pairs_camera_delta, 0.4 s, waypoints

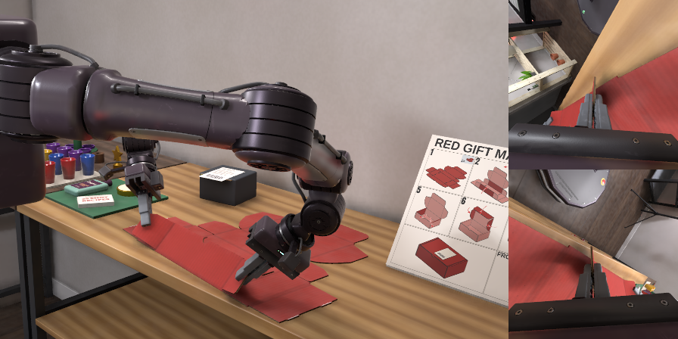R -18 194 1154, -64 60 48, -75 -61 -25, 3. L -241 117 1412, 17 88 -45, 19 42 89, 3. Base. Camera 543, 3 -96 -26

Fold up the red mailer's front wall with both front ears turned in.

R: position x=-3 y=+7 z=-7 rotation rx=+12.5 ry=-13.5 rz=-21.8 grip=+1 | L: position x=-10 y=+5 z=-1 rotation rx=+14.3 ry=+23.0 rz=-9.0 grip=+1 | base forward=+0 left=+0 turn_left=+0.0
